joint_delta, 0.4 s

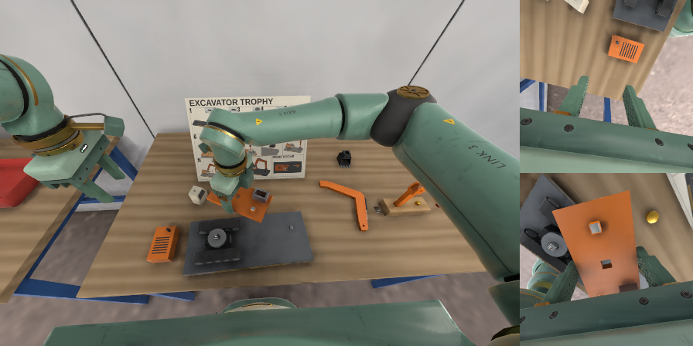R joints 95 6 -97 98 -123 101 -1, 391 43 149, -1 0 -100, 88 -47 -1, 80. L joints 103 71 -86 128 138 -119 10, 369 301 249, 0 -1 -100, -100 -5 0, 50. Torso joints 344. Base. Camera 140 -4 555, 63 -3 -78, -5 -100 0

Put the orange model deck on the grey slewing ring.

R505388472407538456277490 L500499500500500500500500 B500500500
